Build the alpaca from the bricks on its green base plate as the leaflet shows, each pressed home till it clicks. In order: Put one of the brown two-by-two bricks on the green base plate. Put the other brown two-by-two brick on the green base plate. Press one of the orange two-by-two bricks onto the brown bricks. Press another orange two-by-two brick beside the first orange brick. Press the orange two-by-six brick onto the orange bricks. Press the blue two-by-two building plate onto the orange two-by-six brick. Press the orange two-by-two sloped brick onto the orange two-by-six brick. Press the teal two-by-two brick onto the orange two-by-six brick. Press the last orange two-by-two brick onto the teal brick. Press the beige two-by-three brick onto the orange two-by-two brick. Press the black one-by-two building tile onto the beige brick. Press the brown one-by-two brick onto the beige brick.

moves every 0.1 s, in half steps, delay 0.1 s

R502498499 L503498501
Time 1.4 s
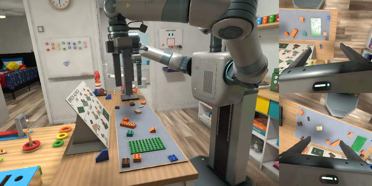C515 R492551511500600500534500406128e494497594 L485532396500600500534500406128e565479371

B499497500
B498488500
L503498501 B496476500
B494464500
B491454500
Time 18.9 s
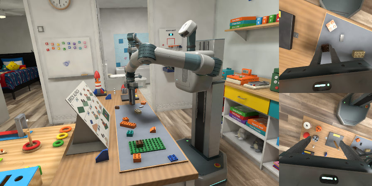C515 R484541656500600500534500406128e523513720 L481603564500600500560500420030e513506492

L528470370500510500500
L533484354499510498500e553486375
L535494345497512499500e561492374
L535498345497512499500e568498376
L535498345498514501500e576504375
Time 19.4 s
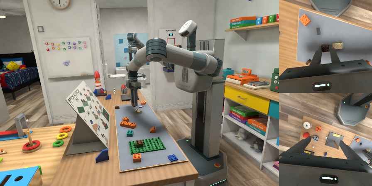C515 R484541656500600500534500406128e524513720 L488598536500600500554501416030e523501468

L536498344500514500500e586504378
L536498342500516500500
L536500342499516498500
L535500345497516499500
L535500345497514499500e602516409
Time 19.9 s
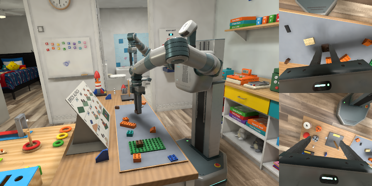C515 R485541656500600500534500406128e524513720 L495598502500600501544501410030e543502441

L535498345498514501500e606514418
L534498343498514501500e606516427
L536498342498516501500e608522432
L536498342498516501500e606528439
L536500344500514500500e601526449
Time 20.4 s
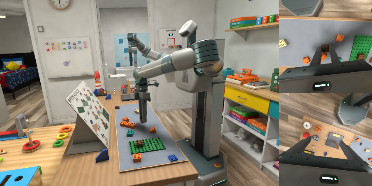C515 R485541656500600500534500406128e524513720 L502598468500600500533501406030e567506422

L535500345499514498500e594524458
L533500352497512499500e582526466
L530500363498512501500e570522475
L526508384498512501500
L521514406498512501500
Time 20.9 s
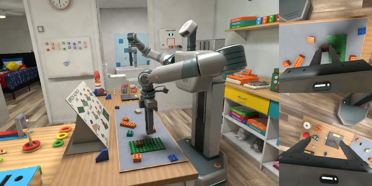C515 R485541656500600500534500406128e524513720 L509599436500600501524501403030e587512413

L516520434498510501500
L509522459498508501500
L506516479
hold
hold
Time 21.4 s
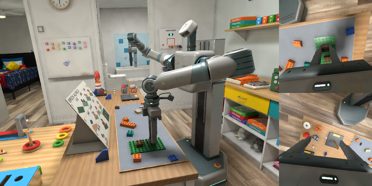C515 R485541656500600500534500406128e524513720 L512603424500600500517500402030e594516410

hold
hold
hold
L501500502
hold
L501498502
L501498502
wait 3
L500502500
L498506501
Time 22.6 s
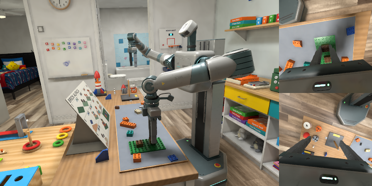C515 R485541656500600500534500406128e524513720 L511603425500600500517500402030e593516410

L498506501
L499504498
hold
L505500496
L506500498
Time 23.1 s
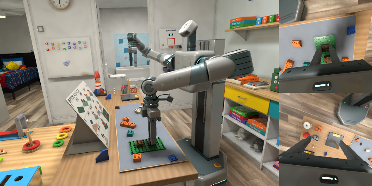C515 R485541656500600500534500406128e524513720 L511604425500600500517500402030e593516410

L507500502
L503500503
L499500504
L499504503
L500508500
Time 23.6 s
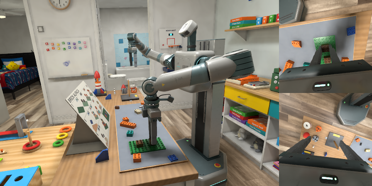C515 R485541656500600500534500406128e524513720 L511604425500600500517500402030e593516410

L502514499
L502518499
hold
hold
L502506499
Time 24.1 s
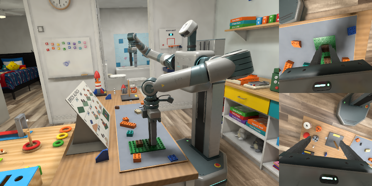C515 R485541656500600500534500406128e524513720 L511605425500600500517500402030e593517410

L502500499
hold
L503500501500502500519
hold
hold
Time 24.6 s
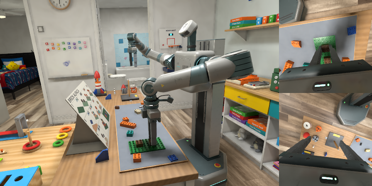C515 R485541656500600500534500406128e524513720 L511605425500600500517500401047e593517410

L500498500
hold
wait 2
L502480499e499486503
L502460499
L496432493
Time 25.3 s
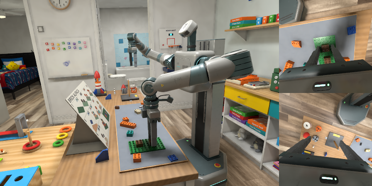C515 R485541656500600500534500406128e524513720 L511604425500600500517500401049e592516411

L487422479
L463440447500504500500
L444474420500508500500
L434506404500512500500e432506517
L437522407500512500500e426512518
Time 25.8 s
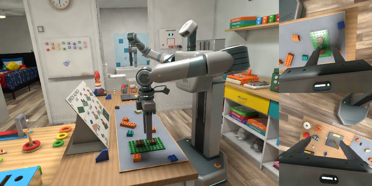C515 R485541656500600500534500406128e524513720 L506592417500600500515500401049e590512412

L446526421498512501500
L458524436496512501500
L470524455496510501500
L482522470498510501500
L490514484
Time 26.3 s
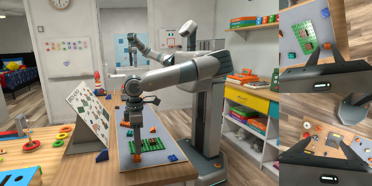C515 R485541656500600500534500406128e524513720 L494598400500600500505500400049e577516415

hold
L499500498
hold
hold
L502514499
L504530499
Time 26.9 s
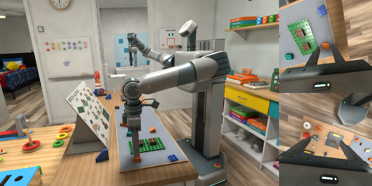C515 R485541656500600500534500406128e524513720 L493600399500600500503500400049e575517416

L504538499
L502532499
L500520500
L503510501
hold
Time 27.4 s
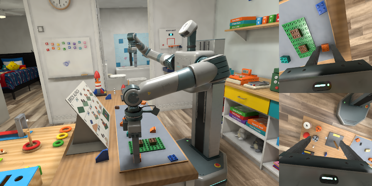C515 R485541656500600500534500406128e524513720 L493606399500600500503500400049e574520415

hold
hold
L502498499500500500460
L500498500500500500460
L501498502500500500468
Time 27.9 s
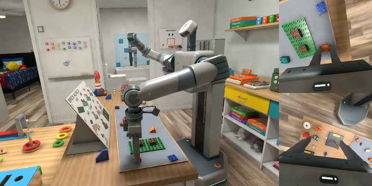C515 R485541656500600500534500406128e524513720 L493607399500600500503500400031e575521415

hold
L503498501
hold
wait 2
L503482503501498502500
L503464509501496502500e503478501
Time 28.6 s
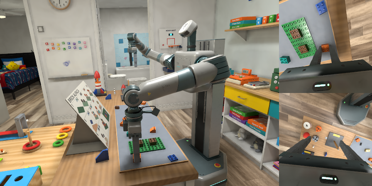C515 R485541656500600500534500406128e524513720 L493607399500600500503500400030e574521415

L505446534500492500500
L507442559500490500500
L511452583500488500500
L512466593500488500500
L513484589502488499500
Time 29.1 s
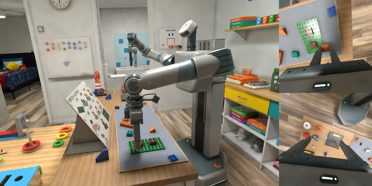C515 R485541656500600500534500406128e524513720 L494597409499600500510500400030e578514415

L510496575502488499500e497488503
L506508551502490499500
L504516530
hold
L501508504
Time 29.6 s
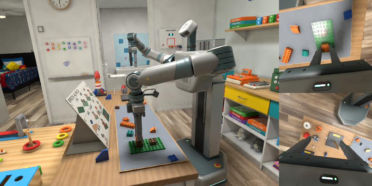C515 R485541656500600500534500406128e524513720 L495597422500600500517500401030e579512415

hold
hold
hold
L502502499
L503506497
L504506499
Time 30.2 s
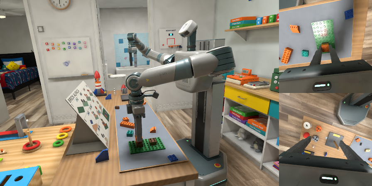C515 R485541656500600500534500406128e524513720 L495598422500600500517500401030e578513415

L504504501
L503502503
L501500504
L498500501
L497500499
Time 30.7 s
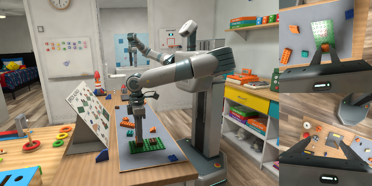C515 R485541656500600500534500406128e524513720 L495599422500600500517500401030e579513415

L499500496
L503500497
L504504499
L504508499
L504514499
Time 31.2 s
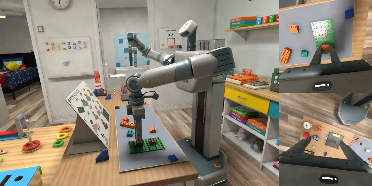C515 R485541656500600500534500406128e524513720 L495599422500600500517500401030e578513415

L504518499
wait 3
L502506499
L502502499
L502500499
L502500499500500500519
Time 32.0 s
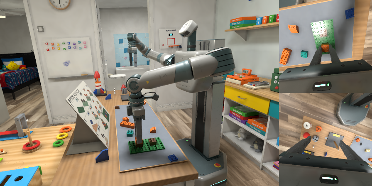C515 R485541656500600500534500406128e524513720 L495600422500600500517500401030e578514415

hold
hold
L503498501
hold
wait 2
L502478499
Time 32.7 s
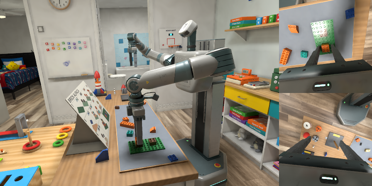C515 R485541656500600500534500406128e524513720 L495600422500600500517500401049e578514415

L501456502
L496428514500498500500e497464509
L492418532
L480438574500494500500
L471472609500492500500
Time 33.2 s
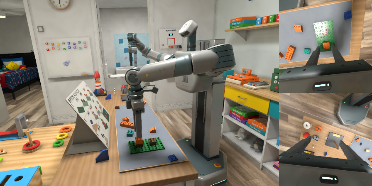C515 R485541656500600500534500406128e524513720 L494591424500600500517500402049e578509416

L463504637500490500500e432478535
L460518644500488500500
L460522644500486500500
L462522644502484499500
L461524642503484501500e412494557
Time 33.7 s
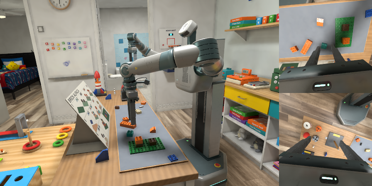C515 R484541656500600500534500406128e524513720 L486590451500600499525499403049e565504423

L461524642503484501500e412494563
L465524634501486502500e413496567
L467522623500486500500e419502567
L474520604502486499500e433506558
L477520584503486501500e445508550
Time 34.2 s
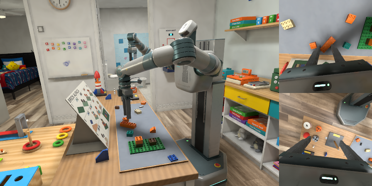C515 R484541656500600500534500406128e524513720 L478595481500600499536499407049e546503437

L484520558503488501500
L490518539501492502500
L496514520501494502500
L501506508
hold
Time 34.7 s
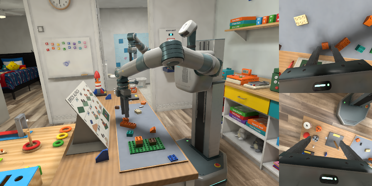C515 R484541656500600500534500406128e524513720 L474599494500600500544500410049e538504444

hold
hold
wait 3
L503498497
hold
hold
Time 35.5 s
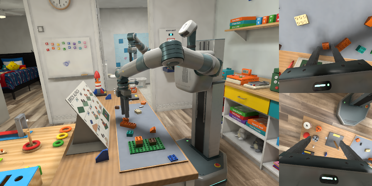C515 R485541656500600500534500406128e524513720 L474600494499600500544500410049e538505444

hold
L502516499500502500500
L503530497
L503540497
L501532497
L502520499
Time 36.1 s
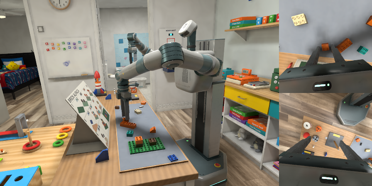C515 R484541656500600500534500406128e524513720 L474604494500600500544500410049e537507444

L503510501
hold
hold
hold
L502498499500500500460
L502498499500500500460
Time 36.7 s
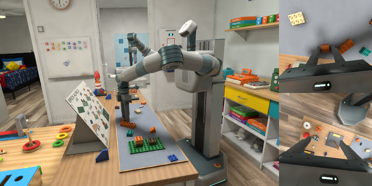C515 R485541656500600500534500406128e524513720 L474607494500600500544500410049e537509444

L502498499500500500460
L502498499500500500490
L502498499500500500490
L502498499500500500490
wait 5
L503476497
L507452489500502500500e513474496
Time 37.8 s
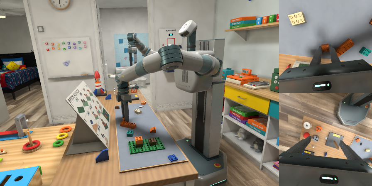C515 R485541656500600500534500406128e524513720 L474607494500600500544500410030e536509444

L524434458500506500500e539464472
L545438420500508500500e566468446
L564456382500512500500e594484420
L576476361502512499500e607500411
L581490353501514497500e614512413
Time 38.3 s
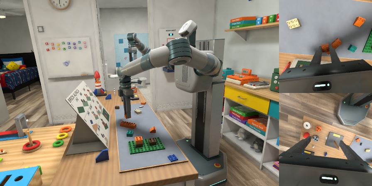C515 R484541656500600500534500406128e524513720 L480596483499600500540500408030e547503436

L581494351499516498500e617516421
L580496353497516499500e616522430
L580496353498516501500e616522438
L577496358500516500500e611522448
L573498366500516500500e602524458
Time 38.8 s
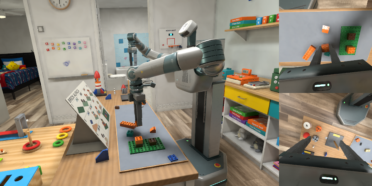C515 R485541656500600500534500406128e524513720 L497595451500600500529500404030e573506419

L564504384497514499500e587522469
L554508404497512499500e564520478
L537516433497510499500
L523520461
L511518482
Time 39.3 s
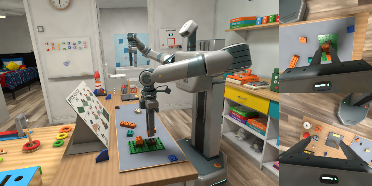C515 R485541656500600500534500406128e524513720 L510596427500600500519500402030e592511412

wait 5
L501498502
hold
hold
L503502501
L502506499500502500500
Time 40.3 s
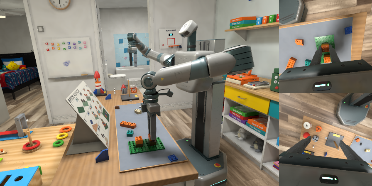C515 R485541656500600500534500406128e524513720 L511598425500600500517500402030e593512411

L500506500
L498504501
L499502504
L502500506
L505500503
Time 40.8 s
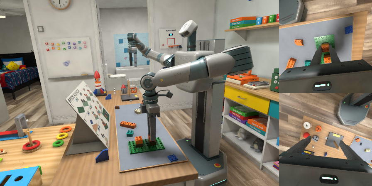C515 R485541656500600500534500406128e524513720 L510599425500600500517500401030e592513411

L506500500
L505500496
hold
L501504497
L500508500
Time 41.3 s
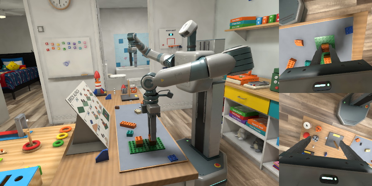C515 R485541656500600500534500406128e524513720 L511600425500600500517500401030e593513411

L500512500
L500516500
L500516500
hold
L500512500
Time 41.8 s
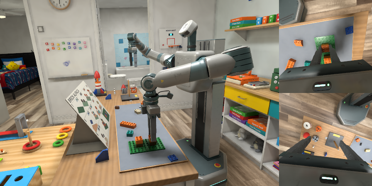C515 R485541656500600500534500406128e523513720 L511600425500600500517500401030e592514411

hold
hold
L502506499
L503500501
hold
L503500501500500500519
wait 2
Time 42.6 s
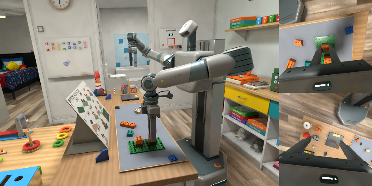C515 R484541656500600500534500406128e524513720 L511600425500600500517500401032e593514411

hold
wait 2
L500478500
L501456502
L495428510501502502500e498468507
L486420528501506502500
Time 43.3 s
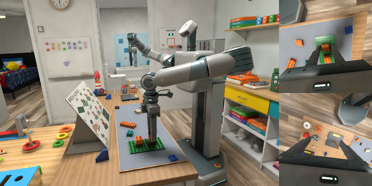C515 R485541656500600500534500406128e524513720 L511598425500600500517500401049e593513411

L463440561500514500500
L441474596500522500500
L427508617499530498500e392484536
L423524623500536500500e386490543
L424528625500540500500e384492549
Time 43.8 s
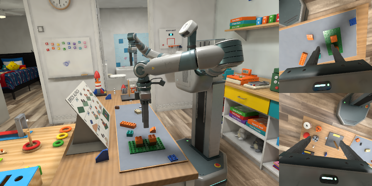C515 R485541656500600500534500406128e524513720 L502588439500600500505500400049e583506415

L427528622501540502500e387500553
L431528616503542501500e394506555
L438526603503540501500
L447526587501540502500
L456524572501536502500
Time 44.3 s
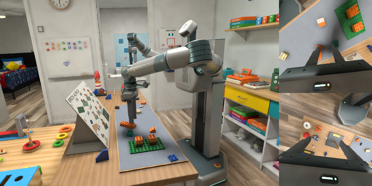C515 R485541656500600500534500406128e524513720 L486595464500600500475500403049e559506426

L470522550501532502500
L480520534501526502500
L491514518500518500500
hold
hold
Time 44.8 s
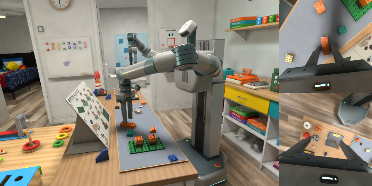C515 R484541656500600500534500406128e524513720 L479600476500600500454500411049e549509432

hold
hold
hold
L503498497
hold
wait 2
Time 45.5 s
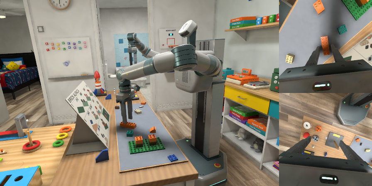C515 R485541656500600500534500406128e524513720 L479600475500600500453500412049e549509433

L503516497
L503530497
L503538497e494520500
L504532499e492514503
L502520499e496508501
L503510501e496508501
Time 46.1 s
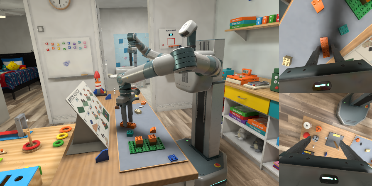C515 R484541656500600500534500406128e524513720 L479605475500600500453500412049e548512432

L502502499e498504501
Le498504501
hold
L502498499501502502460
L502498499501500502460
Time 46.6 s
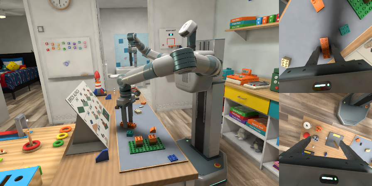C515 R485541656500600500534500406128e524513720 L479607475500600500453500412049e548513432

L502500499500500500460
L502500499500500500490
L502500499500500500490
L502500499500500500490
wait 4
L506480494500496500500
L509460484500488500500
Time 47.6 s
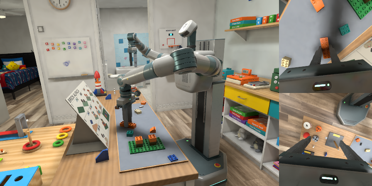C515 R485541656500600500534500406128e524513720 L479607475500600500452500412030e548513432

L523444454500480500500e537470479
L538442424500472500500e563472462
L552450392502466499500e584478449
L561460374502460499500e594488445
L564470365500458500500
